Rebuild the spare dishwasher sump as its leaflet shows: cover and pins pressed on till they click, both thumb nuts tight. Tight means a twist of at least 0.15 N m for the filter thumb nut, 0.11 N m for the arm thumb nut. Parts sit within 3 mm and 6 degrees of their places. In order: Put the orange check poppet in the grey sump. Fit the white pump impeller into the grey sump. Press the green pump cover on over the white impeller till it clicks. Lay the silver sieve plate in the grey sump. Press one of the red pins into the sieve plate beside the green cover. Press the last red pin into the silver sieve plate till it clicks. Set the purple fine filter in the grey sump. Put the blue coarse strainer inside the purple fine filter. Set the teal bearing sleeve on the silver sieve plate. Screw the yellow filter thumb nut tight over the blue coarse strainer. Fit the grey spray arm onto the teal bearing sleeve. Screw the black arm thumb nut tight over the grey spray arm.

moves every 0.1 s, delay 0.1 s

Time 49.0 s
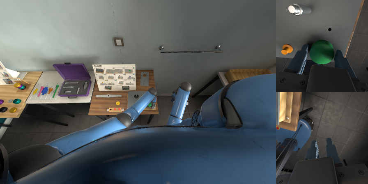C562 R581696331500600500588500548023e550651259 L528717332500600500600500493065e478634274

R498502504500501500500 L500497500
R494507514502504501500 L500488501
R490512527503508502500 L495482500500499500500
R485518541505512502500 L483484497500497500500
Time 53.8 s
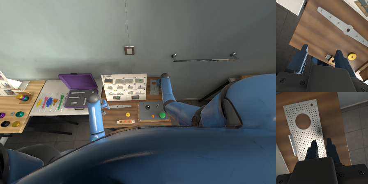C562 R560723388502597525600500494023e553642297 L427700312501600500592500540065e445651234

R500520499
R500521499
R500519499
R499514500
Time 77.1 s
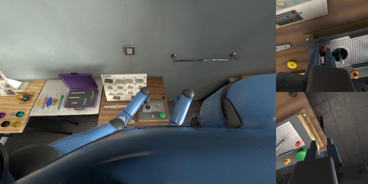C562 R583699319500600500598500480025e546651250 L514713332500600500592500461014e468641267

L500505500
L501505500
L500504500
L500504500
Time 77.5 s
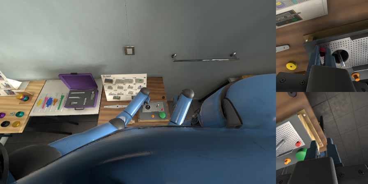C562 R583699319500600500598500480025e546651250 L514715332500600500592500461014e469641268

L499506500
L499508500
L499509500
L499509499
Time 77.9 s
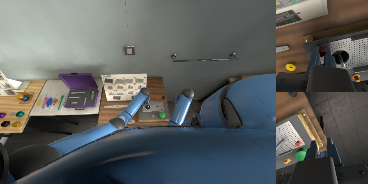C562 R583698320500600500598500480025e546651250 L514717332500600500592500461014e469641269

L499511499
L499513499
L499514499500500500500
L500501502
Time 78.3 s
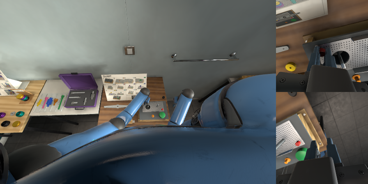C562 R584698320500600500598500480025e546651251 L514717333500600500592500461014e469641270

L500497501
hold
hold
hold
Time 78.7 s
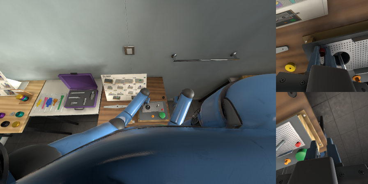C562 R583698319500600500598500480025e546651249 L514718331500600499592500461014e468641268

hold
L500495501
L500494501
hold
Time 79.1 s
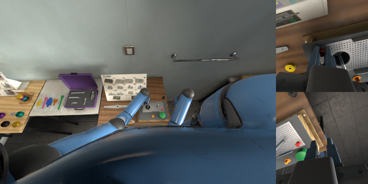C562 R583698319500600500598500480025e546651249 L514718331500600500592500461014e468641268

hold
hold
L499499499500500500500
hold
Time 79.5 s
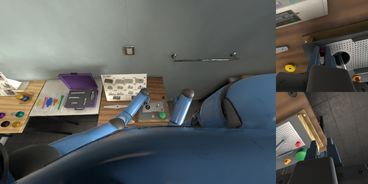C562 R583698319500600500598500480025e546651250 L514718332500600500592499461014e469641268

hold
hold
L500500500500500500500
hold
hold
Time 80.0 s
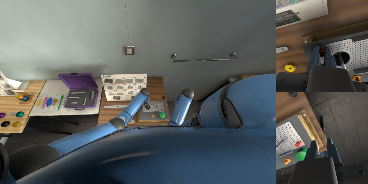C562 R583699319500600500598500480025e546651250 L514718332501600500592499461014e469641268

hold
L500500500500500500510
hold
hold
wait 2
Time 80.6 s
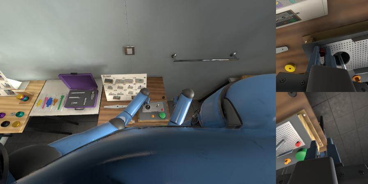C562 R583699319500600500598500480025e546651250 L514718332501600500592499461021e469641268

hold
L499497500
L499486500
L496475499
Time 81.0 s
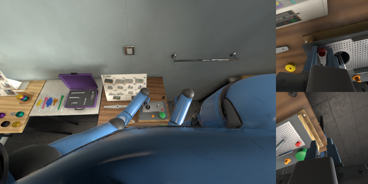C562 R583699319500600500598500480025e546651250 L514717332501600500592499461024e469641268

L486471495501499501500
L474473491500498501500
L462478487500497500500
L452482484500497500500
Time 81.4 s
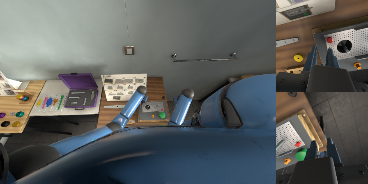C562 R583699319500600500598500480025e546651250 L505704329500600500593500463024e463644263

L447487482499497500500
L447490482499497500500
L451491483500497501500
L457492485500497501500
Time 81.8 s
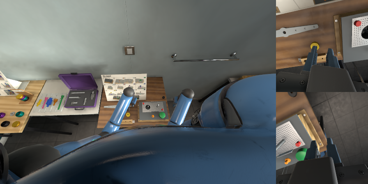C562 R583698319500600500598500480025e546651250 L483699322501600500594499467024e452649250

L469495489
L481497494500499501500
L491499497500499501500
hold
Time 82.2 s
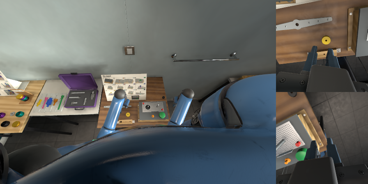C562 R583698319500600500598500480025e546651250 L471696318500600501595500469024e447651243

hold
hold
B499500501
B497498504
B494496509
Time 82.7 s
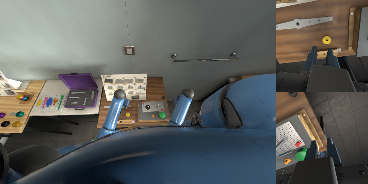C562 R583699319500600500598500480025e546651250 L471697318500600500595500470024e447651242

B490494513
L501499499 B487492517
B484490521
B481488525
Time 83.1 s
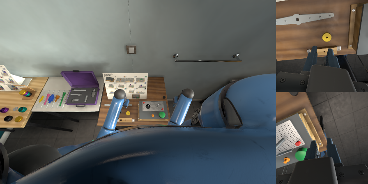C562 R584699319500600499598500480025e546651249 L471697317500600500595500470024e448651242

B479486529
B476485533
B474483537
B471481540
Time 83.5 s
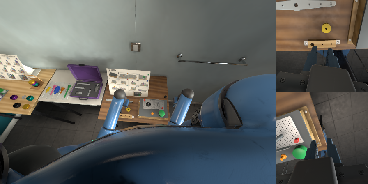C562 R583699319500600500598500480025e546651250 L471696318500600500595500470024e448651242

B469479543
B466478546
B465477549
B463475552
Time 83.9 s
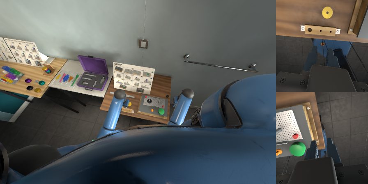C562 R584698319500600500598500480025e546651250 L471696318500600500595500470024e448651242

B461474555
B459472557
B457471559
B456470561
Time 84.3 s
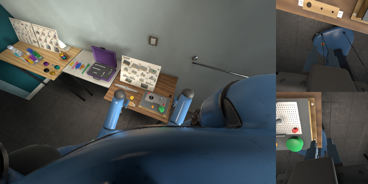C562 R584698319500600500598500480025e546651250 L471697318500600500595500470024e448651242

B456470563
B455469563
B454469564
B453468566
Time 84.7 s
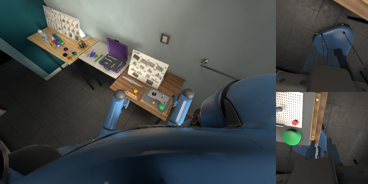C562 R583698319500600500598500480025e546651250 L471696318500600500595500470024e447651243

B453468566
B453467566
B453467566
B453468566
